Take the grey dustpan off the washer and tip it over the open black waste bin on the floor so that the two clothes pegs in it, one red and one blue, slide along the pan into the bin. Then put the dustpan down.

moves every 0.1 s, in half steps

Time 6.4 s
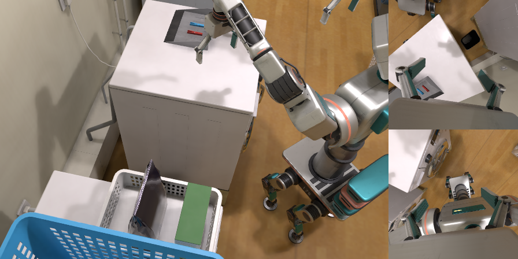C557 R651723532500600500584500554144e724696546 L532736490500600500416500446144e580708431

L500500500500500500497
L500504510500506503500
L499508527501516506489
L497518556501534511500
L493528584501552516492
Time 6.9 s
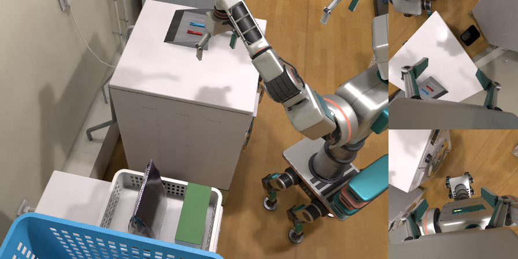C557 R651723532500600500584500554144e725696546 L532737494497600500412498453133e579708433

L492536605498568522500
L492542615498576526490
L494544619496582528500
L492548618492586529490e480520548
L492550615488590531500e482520549
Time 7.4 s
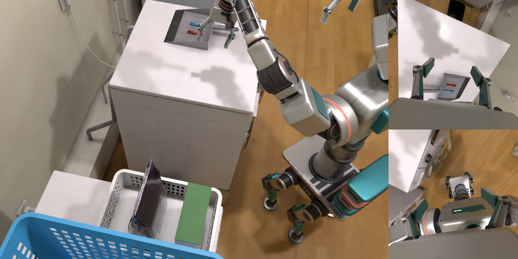C557 R651723532500600500584500554144e724696546 L531746519480598504403479509106e575711444

L491554612484590533491e485520549
L493554606480588535500e489516547
L494556599475586536490e486522547
L493556591472586536500e481528544
L493560584469584537490e484528541
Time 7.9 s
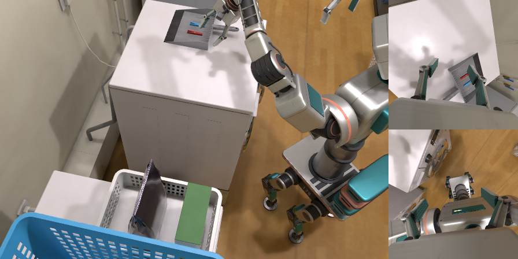C557 R651723532500600500584500554144e724696546 L529760544457590509444466576083e572716456

L492562575466582537500e482532537
L494562569461580538492e481534538
L495560562458576538500e485530536
L496560555458572538496e485530532
L497554543461560533500e489526527
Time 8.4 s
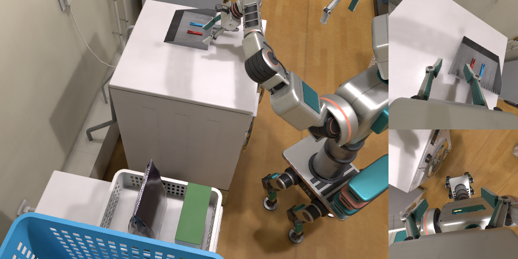C557 R651723532500600500584500554144e725696546 L528774558439578514506487599065e569722464

L498542529469544527500e492520519
L499524517479528517500
L499512507
hold
hold
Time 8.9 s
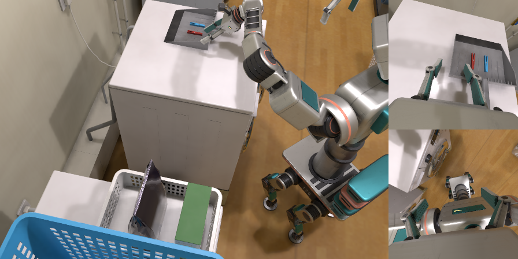C557 R651723532500600500584500554144e724696546 L528778561433573515523501597065e569725467

hold
hold
L489510501500500500494
L478524503500500500483
L461544505
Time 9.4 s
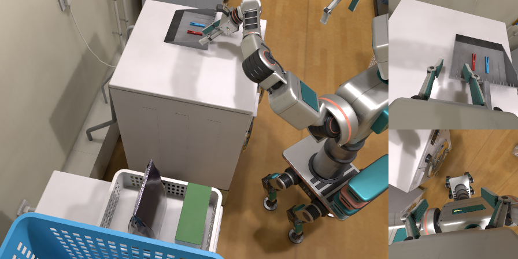C557 R651723532500600500584500554144e724696546 L525780562434573515523500597050e568726467

L451554508501498498476
L450554509
L455548508502500501492
L465540509
L474530505
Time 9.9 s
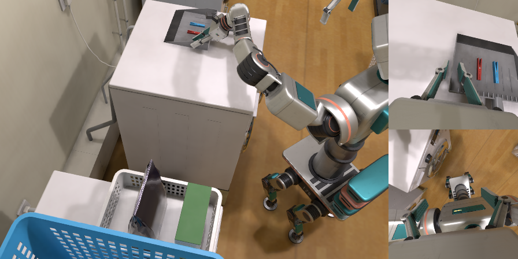C557 R651723532500600500584500554144e725696546 L516791564434573515522500598028e564733470

L483520502
L492508501
hold
L500500500500500500472
L500500500
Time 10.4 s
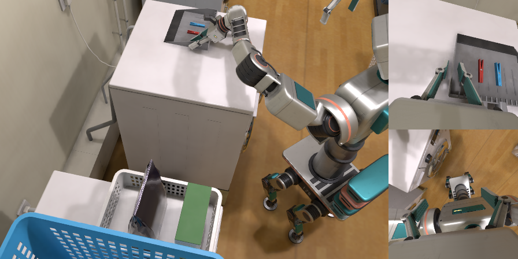C557 R651723532500600500584500554144e724696546 L514793564433573515522500597028e564734470

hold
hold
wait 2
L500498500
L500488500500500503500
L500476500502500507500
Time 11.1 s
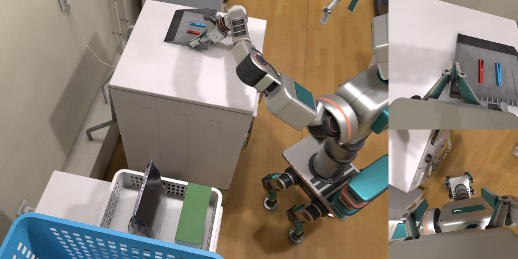C557 R651723532500600500584500554144e724696546 L514792564433573515522500597003e564734470

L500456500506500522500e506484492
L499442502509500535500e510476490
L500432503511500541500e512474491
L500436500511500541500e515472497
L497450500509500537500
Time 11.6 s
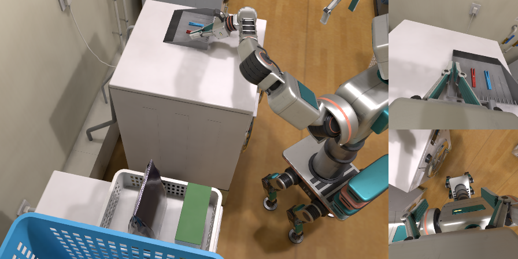C557 R651722532500600500584500554144e725696546 L514781564418554519522499597004e566729469

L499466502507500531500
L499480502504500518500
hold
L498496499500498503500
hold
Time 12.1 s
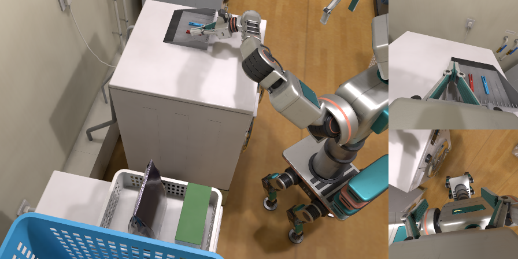C557 R651723532500600500584500554144e725696546 L513776564411542520522499598000e568727469

L500500500
hold
L500500500500500497540
L501504498497500490540
L504510498496500479540
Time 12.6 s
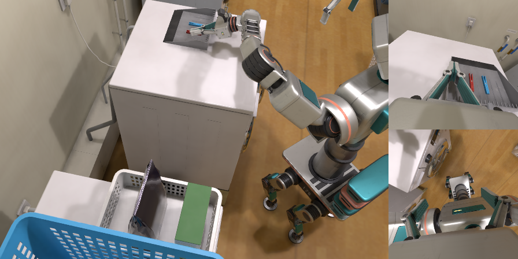C557 R651723532500600500584500554144e725696546 L514776564413545520522500598005e568727469

L507520498493500469540
L510528497492500461527
L510540497490500457500
L512548497490500454496
L511556499491500460500
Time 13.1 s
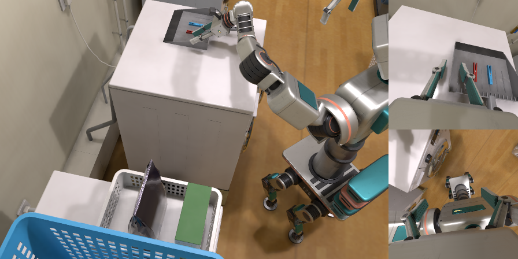C557 R651723532500600500584500554144e725696546 L516784563430570515521500598039e566729469

L508554499493500467493
L504550498496500479500
L500540500499500489495
L500528500e490518503
L497516500
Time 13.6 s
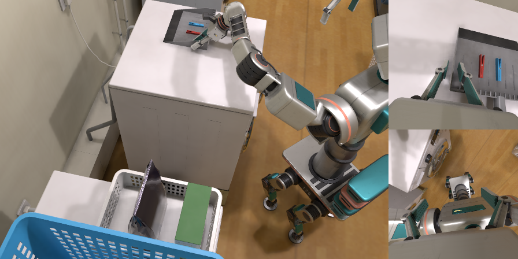C557 R651723532500600500584500554144e725696546 L516793563440579513521500598029e564734471

hold
L498504499
hold
L500500500500500500472
hold
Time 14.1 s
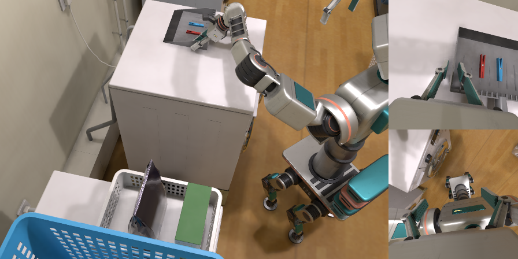C557 R651723532500600500584500554144e725696546 L516794563440579513521500598023e564735471

hold
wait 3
L500498500
L500488500500500503500
L500474500501500511500
L499454502504500524500
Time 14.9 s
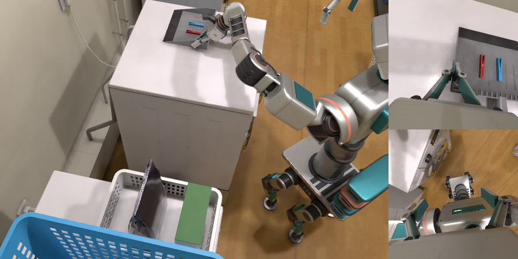C557 R651723532500600500584500554144e725696546 L516792563438578513521500598003e564734471

L499440502507500536500
L499430502513500543500
L500436500513500543500
L500448500510500536500e511480496
L499464502506500528500e506490499
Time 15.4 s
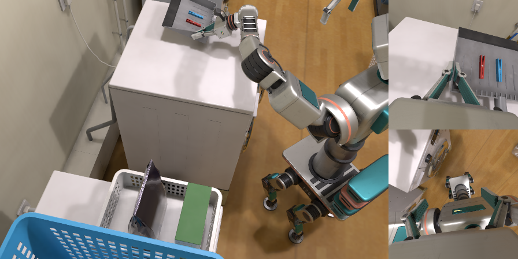C557 R651723532500600500584500554144e724696546 L516780563419555517521500598003e568727469

L499480502
hold
hold
L500498500504500501500
hold
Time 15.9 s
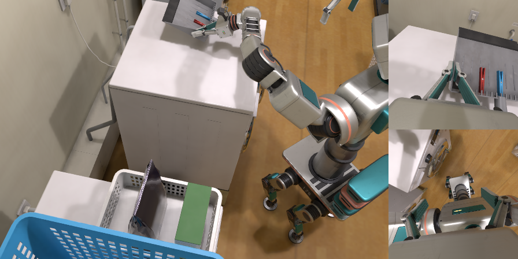C557 R651723532500600500584500554144e725696546 L515777563415550518521501598003e568726469

hold
hold
L495494484
L490490464501498498500
L480482434501496496500
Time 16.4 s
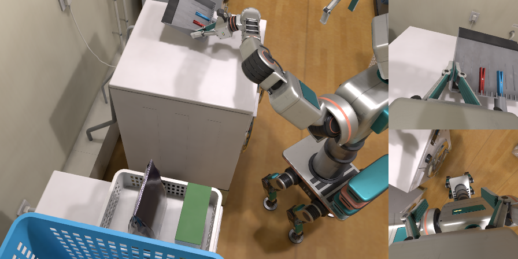C557 R651723533500600500584500554144e725696546 L514776560415550518521500598003e567726467

L471478410501494493500
L461470387501492493500
L455468372502490491500
L451468364502490491500e486510381
L449470364501490493500e488520382
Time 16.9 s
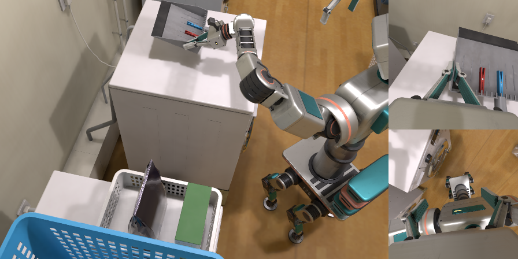C557 R651723532500600500584500554144e725696546 L505770534418555513515500599003e564725444

L446470364501490493500e491528387
L443472365501490493500e496532391
L440474365501490493500e498538395
L437476365501490493500e499544403
L435478366502490494500
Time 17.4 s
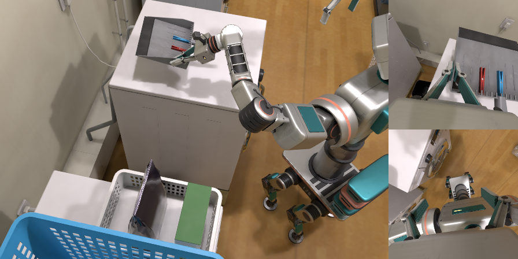C557 R651723532500600500584500554144e725696546 L492765504421561507509500600003e563733419

L433482367502490494500
L431486368501492496500
L429490369499492494500
L427496370499492494500e500562447
L424500370501490496500e497564458
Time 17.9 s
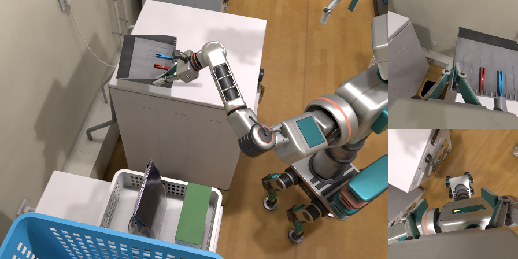C557 R651723532500600500584500554144e725696546 L476763475424565503504500600003e563745403

L421508370501492496500e496564466
L420516372501492496500e495562474
L419526376501494496500e492566481
L418536381501494496500e490564490
L419552386501494496500e491562495
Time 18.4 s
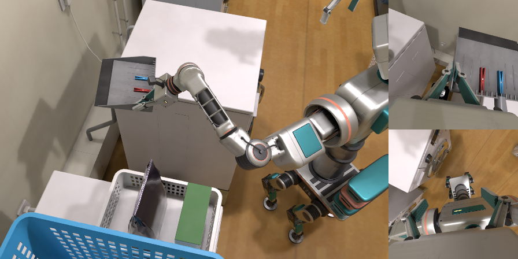C557 R651722532500600500584500554144e725696546 L458768448428569501500499600003e562759397

L421568393501494496500e488562503
L424582403501496496500
L429594412500498497500
L439610425500500497500e490572510
L447622438500502497500
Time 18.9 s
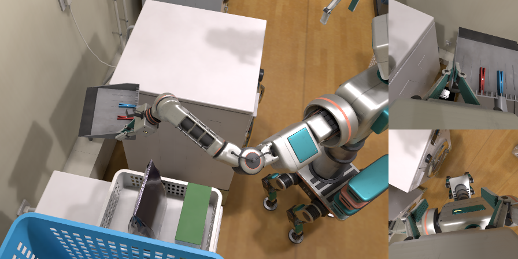C557 R651723532500600500584500554144e725696546 L442789429431572500499500600003e560774398

L456632448500502497500e498560503
L465636457502502497500e503562502
L476640466502504497500e502558501
L484644475502504497500e506564502
L493646482500506497500e510560497
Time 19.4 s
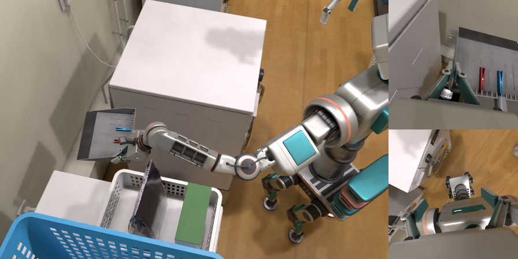C557 R651723532500600500584500554144e725696546 L436821421433574502502499600003e560787399

L501646486501506498500e511560496
L510644487501506498500e516566495
L517644491502504497500e520574500
L526644492502504497500e523578500
L534644496502506497500e527578498
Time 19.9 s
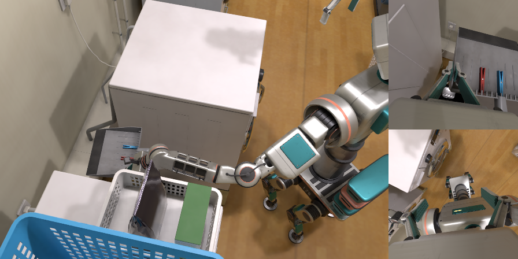C557 R651723532500600500584500554144e725696546 L439854419435576504506500600003e564802399

L542640495502506497500e532576495
L548638494501506496500e538574497
L555636494
L561634494501504496500
L569630493502504497500
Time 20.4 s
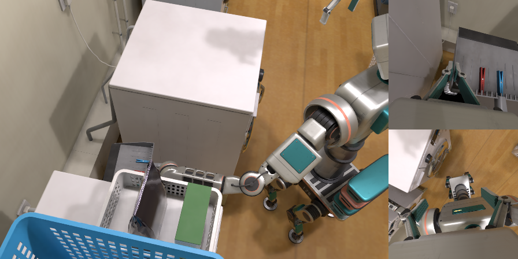C557 R651723532500600500584500554144e725696546 L449882417437578506510500600003e572818398

L576626490502504497500
L581624490502504497500
L587620489501504496500
L591614487501504496500e568558487
L598610485
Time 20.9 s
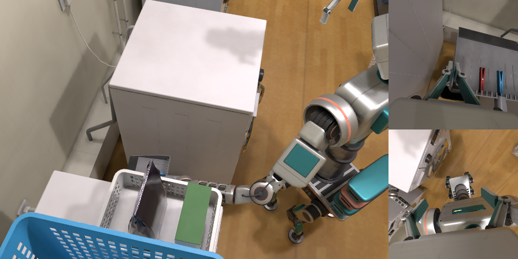C557 R651723532500600500584500554144e725696546 L469912414440580508513500599003e585831394

L602606483502502497500
L606602481502502497500
L609598481501502496500
L614594480501502496500
L617588477501500496500
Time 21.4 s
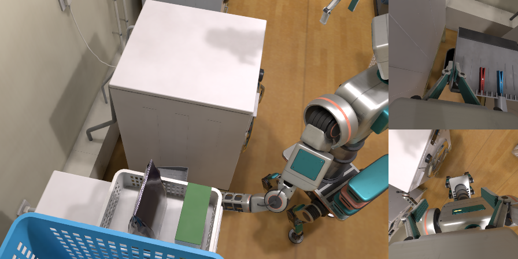C557 R651723532500600500584500554144e725696546 L493935410442581508514500599003e603842391

L618582475504500495500
L614574474502500497500
L601562477502500497500
L580546481e561520499
L558532487502500497500e544514502
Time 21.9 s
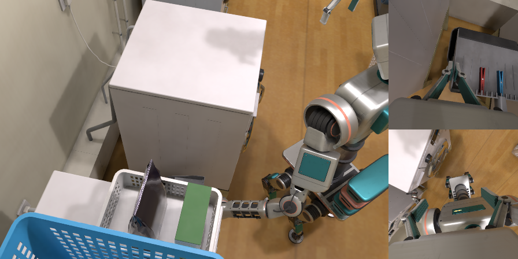C557 R651723532500600500584500554144e725696546 L515949404444583508514499599003e620847389

L533516493501500498500e524508501
L515506497e510502497
Le501498496
hold
hold
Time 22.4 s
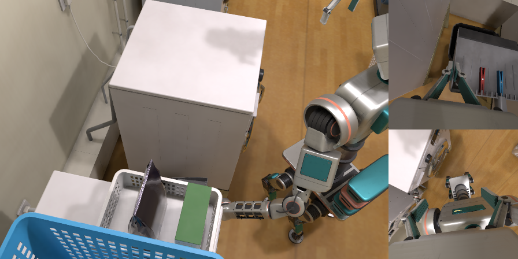C557 R651723532500600500584500554144e725696546 L518951404445583508514500599003e623848389

L504492501499500484500
L506484502497500468500
L500474503495500448500
L496470505493500434500
L486466505494500427500
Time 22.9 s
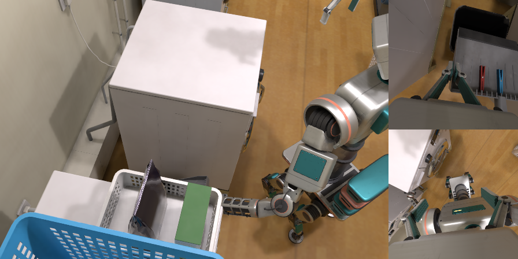C557 R651723532500600500584500554144e725696546 L518948404474596503515501599003e609841386

L478464506494500429500
L470462502495498441500
L470466502497498455500
L476472502498498470500
L486482502
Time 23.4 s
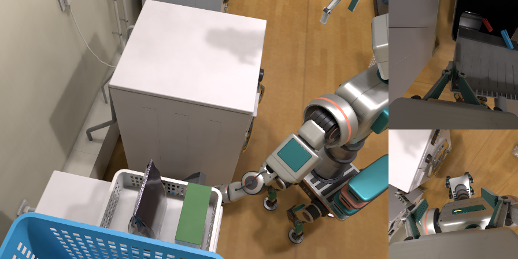C557 R651723532500600500584500554144e725696546 L513941405511599499515499599003e578831404

hold
hold
L500498500
L500498500
hold
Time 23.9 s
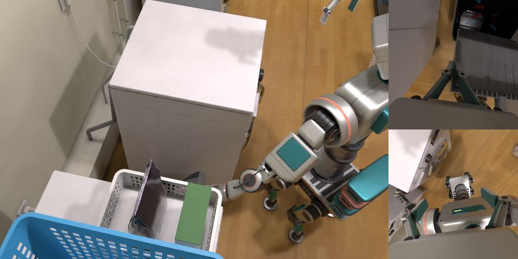C557 R651723532500600500584500554144e725696546 L513941405512599498514500599003e576831406

hold
hold
hold
hold
L487482507503496500500
L469462514503494500500
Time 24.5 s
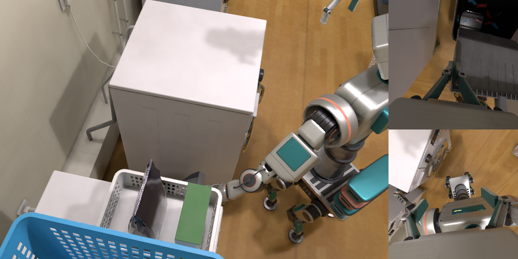C557 R651723532500600500584500554144e725696546 L512941405512599498514500599003e576831406

L445430525502488501500
L430404532503484502500
L421384537502480504500
L419374536504478505500
L420368534502478507500
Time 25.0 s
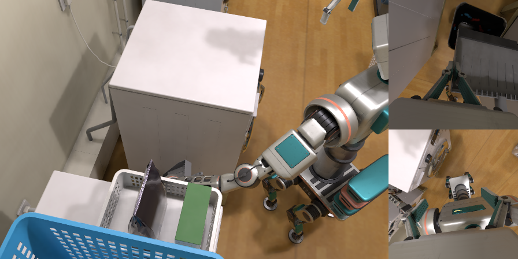C557 R651723532500600500584500554144e725696546 L498920412509600500502500600003e568821407

L424366530502478507500
L430362529501478508500
L435358525501478508500
L440356522501478511500
L444352517501478511500
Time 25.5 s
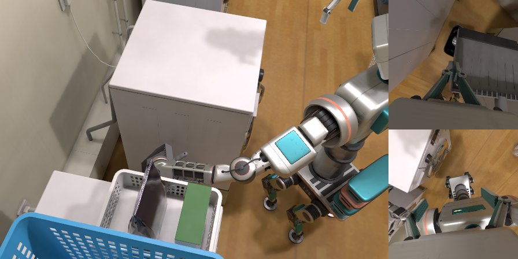C557 R651723532500600500584500554144e724696546 L482890418503600500484500599003e562806405

L451350515500478513500e486434482
L456348514499480514500
L462348513499480514500
L467346510498480516500
L473344509498480516500e495424484
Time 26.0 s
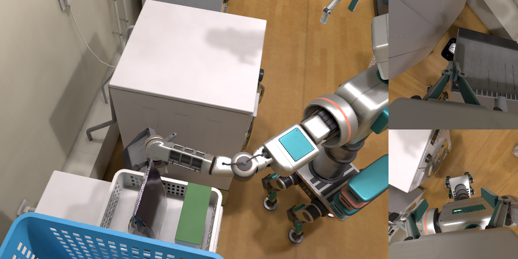C557 R651723532500600500584500554144e724696546 L472856421492600497468500595003e559789401

L480344510495480516500e497418485
L484344511495482516500
L490344510495482516500
L497352513495484516500e509406492
L502358517495486516500
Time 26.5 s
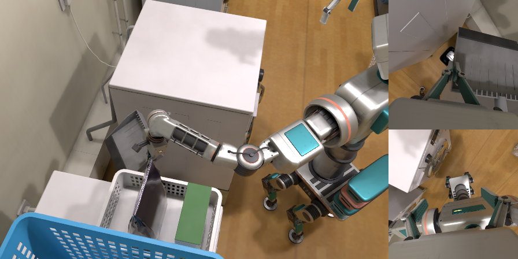C557 R651723532500600500584500554144e724696546 L470822423481598490455500589003e560770398

L510360523492486517500
L517356533492486517500
L526358551491488518500
L536366568492492517500
L543388589493496515500e514428524
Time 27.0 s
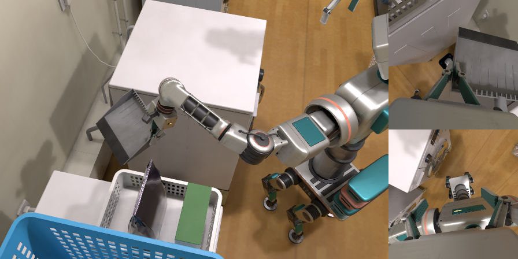C557 R651723532500600500584500554144e725696546 L474791432470593480446501584003e563749400

L549410604495500514500
L552438616496502512500
L554456623496506512500
L557474633497508510500
L557486638498508509500
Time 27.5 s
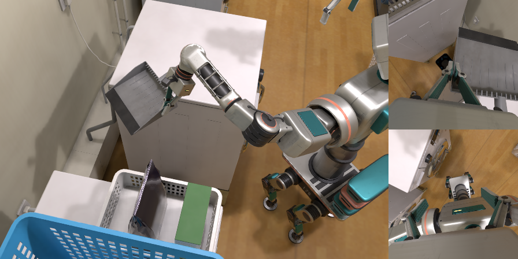C557 R651723532500600500584500554144e725696546 L486777457461589476448500585003e565735410

L557498645498510509500e491466574
L554506646498510509500e490472581
L553512647498510509500e491474589
L551514646500508510500e492478598
L550516648500508510500e493484606
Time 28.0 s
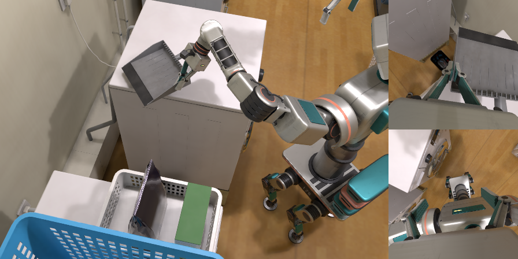C557 R651723532500600500584500554144e724696546 L498778489454585475453501588003e564727429

L546520647499508512500e495494610
L540524637499508512500e498498610
L534530623499506512500e501504607
L527534599500504510500
L521538577501504508500
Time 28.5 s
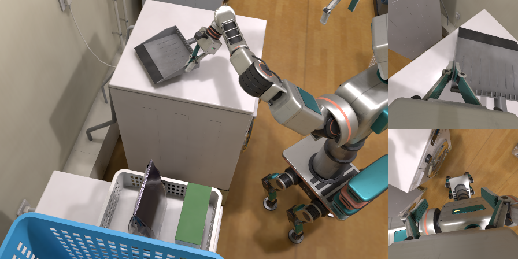C557 R651723532500600500584500554144e724696546 L508784518447580474457501590003e564726454

L512540553
L506540535
L504536518
L501530508502500501500
L500518503
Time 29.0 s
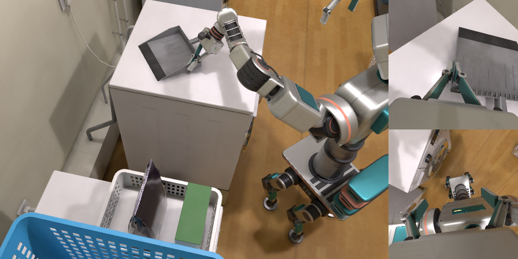C557 R651723532500600500584500554144e725696546 L510793526444579475458499591003e563730461

hold
hold
hold
L500502500498500499540
L500500500498500499540
L500500500498500499540
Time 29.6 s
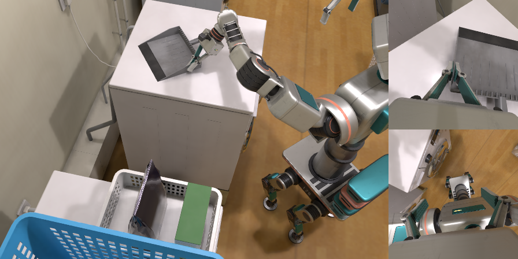C557 R651723532500600500584500554144e725696546 L510794527444579474458499591003e563730461

L500500500500502500540
L500500500500502500540
L500500500500500500520
hold
hold
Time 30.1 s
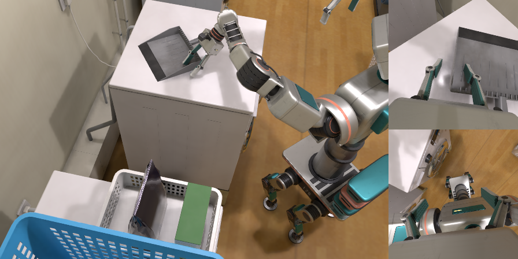C557 R651723532500600500584500554144e725696546 L510794527444579474458500591065e563730462

L502498501
L510484503
L521464509
L533436516e521470509
L542416520e529462512
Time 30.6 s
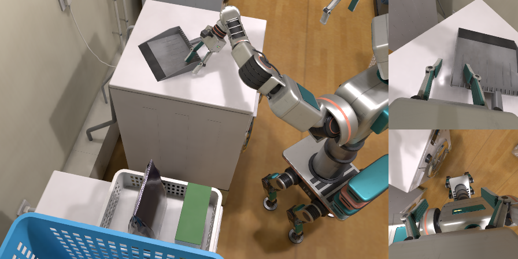C557 R651723532500600500584500554144e725696546 L513789528444579474458500591065e565727462

L545406520e529464512
L544410519e529466515
L535426517e521478512
L526446512e514488511
L514472505e505498506
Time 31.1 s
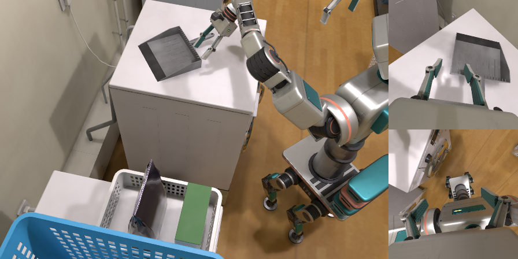C557 R651723532500600500584500554144e724696546 L522771532444579475458500591065e571721465

hold
L500498500
hold
hold
hold
